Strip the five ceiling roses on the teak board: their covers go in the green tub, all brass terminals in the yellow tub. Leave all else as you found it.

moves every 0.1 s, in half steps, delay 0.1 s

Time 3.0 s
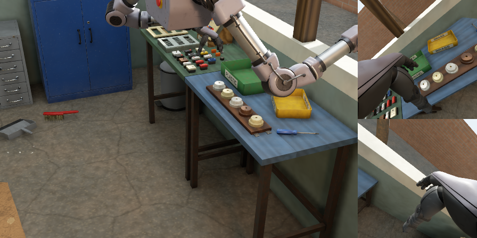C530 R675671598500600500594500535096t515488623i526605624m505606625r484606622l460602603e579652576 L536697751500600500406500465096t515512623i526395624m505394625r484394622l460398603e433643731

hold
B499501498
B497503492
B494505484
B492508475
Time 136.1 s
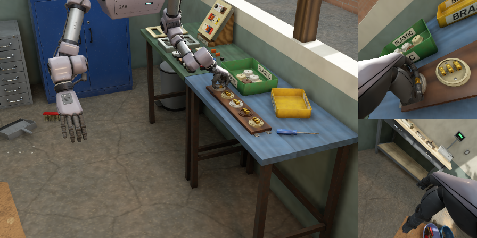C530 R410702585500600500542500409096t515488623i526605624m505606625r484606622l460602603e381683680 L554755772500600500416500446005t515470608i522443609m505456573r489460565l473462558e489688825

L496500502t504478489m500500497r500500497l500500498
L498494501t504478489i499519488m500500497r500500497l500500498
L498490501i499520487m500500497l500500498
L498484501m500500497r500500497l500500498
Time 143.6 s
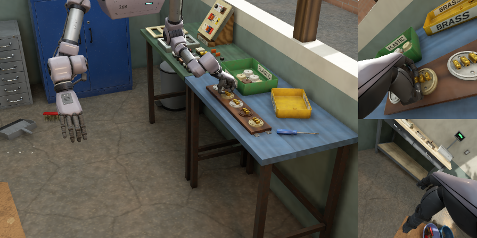C530 R410702585500600500542500409096t515488623i526605624m505606625r484606622l460602603e381683680 L559755756501600500416500446004t515469607i522442609m505457572r489460564l473462557e493696810

L498500501t503478489i498521486m500500497r500500497l500500498
L498494501m500500497l500500498
L498488501m500500497r500500497l500500498
L500484500501502502500
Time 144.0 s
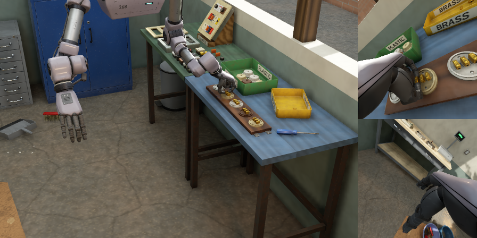C530 R410702585500600500542500409096t515488623i526605624m505606625r484606622l460602603e381683680 L559754756500600500416500446003t515468608i522442610m505457568r489460560l473462555e493696810

L501472502500506500500i498522483m500500497r500499497l500499498
L503456501499512498500
L512450497498516501500
L529452487498516501500i498523482m500499498r500499499l500499498
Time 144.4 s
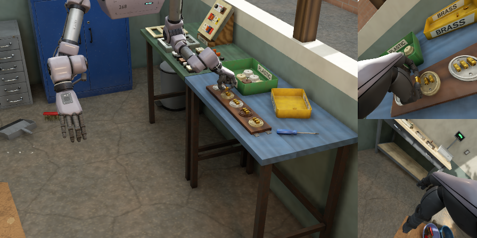C530 R410701585500600500542500409096t515488623i526605624m505606625r484606622l460602603e381683680 L559748756500600500413500451002t514467608i522441611m505457565r488459557l473462553e493695812

L559462476500516500500
L588478466500514500500
L608490457500514500500
L613498455500514500500
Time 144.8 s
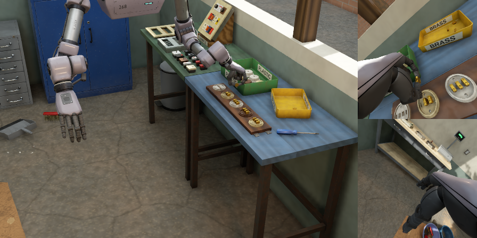C530 R410702585500600500542500409096t515488623i526605624m505606625r484606622l460602603e381683680 L574741750500600500408500461003t514467608i522441611m505456563r488458556l472461551e508694813

L613500455500516500500
L613500455500516500500
L615498454499516498500
L615500454499516498500
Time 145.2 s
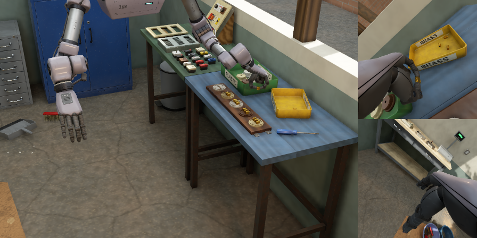C530 R410702585500600500542500409096t515488623i526605624m505606625r484606622l460602603e381683680 L599741740499600500404499472003t514467608i522441611m505456563r488458556l472461551e531692806

L615500454499516498500t505480489i498523481m500499499r500499499l500499500
L613500453499516498500
L614504452499524498500
L609512454499532498500
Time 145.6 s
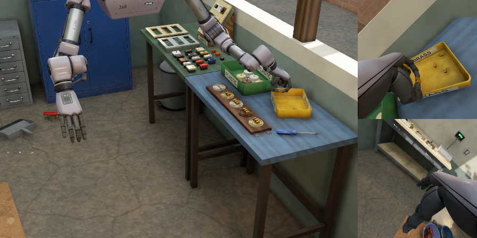C530 R410702585500600500542500409096t515488623i526605624m505606625r484606622l460602603e381683680 L624741731499600500401499485004t514467608i522441611m505455562r488457556l472460551e545688792

L578538468499532498500
L546564480499526498500
L516572491499514498500
L500562496
